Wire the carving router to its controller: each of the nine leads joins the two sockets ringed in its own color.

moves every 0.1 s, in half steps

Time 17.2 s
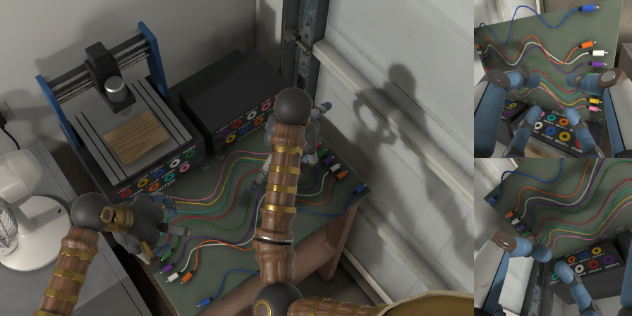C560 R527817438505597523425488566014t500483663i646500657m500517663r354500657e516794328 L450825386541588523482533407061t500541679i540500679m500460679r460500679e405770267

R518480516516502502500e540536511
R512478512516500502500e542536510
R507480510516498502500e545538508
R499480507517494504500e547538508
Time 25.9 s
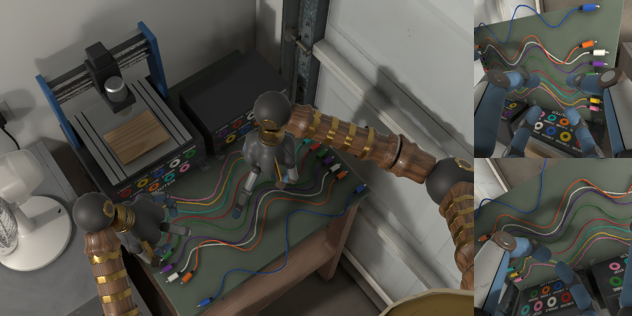C560 R512826424499600500418500557014t500483663i646500657m500517663r354500657e609778391 L450826387541588524482533407061t500541679i540500679m500460679r460500679e451808280

R463510501501520497500e466474517 L509512490505486481500
R428524505501538497500e433472521 L517528484509472461500
R413528506500544500500e414492509 L518538481510466454500
R413528506501544502500e414504499 L518536481510466454500
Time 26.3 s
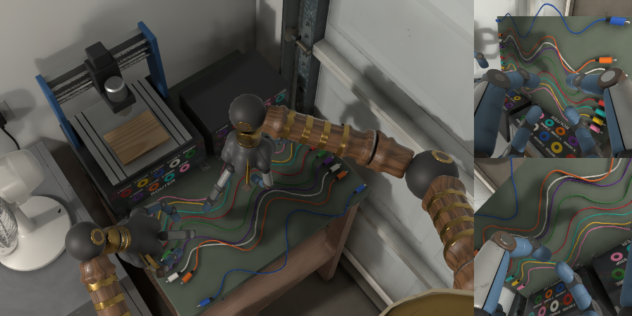C560 R497831426501600499436501577014t500483663i646500657m500517663r354500657e598775394 L454831385556573538511539409061t500541679i540500679m500460679r460500679e457815272

R417528506503544501500 L521534482510466454500
R422530506503544501500 L521532482509470457500
R424534505503540501500 L514520487506482473500
R428538505503536501500 L504506494502494490500
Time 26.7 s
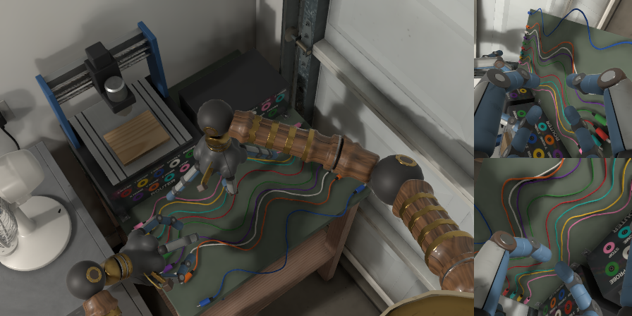C560 R480838428501600499463501593014t500483663i646500657m500517663r354500657e579775392 L458836383565556552536538415061t500541679i540500679m500460679r460500679e466824261

R435546507501530502500
R443552505501526502500
R449554503503522501500
R455554502503518501500 L503496497
